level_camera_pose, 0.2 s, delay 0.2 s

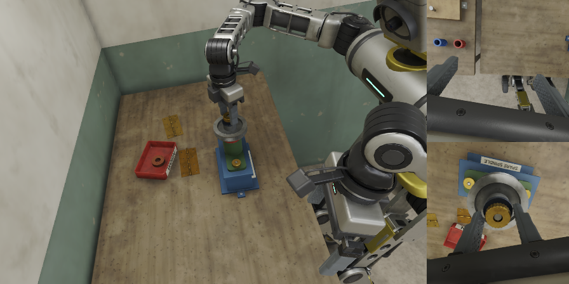R -42 630 716, 0 100 0, 51 0 -86, 44. L 102 481 258, -28 96 1, 5 0 100, 110. Base. Camera 1648, -10 71 70, 99 14 0
R490658429500600500551500414044 L526620315472596501505500600110 B500500500

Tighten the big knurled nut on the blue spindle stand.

R490658429500600500566500425000 L526620314
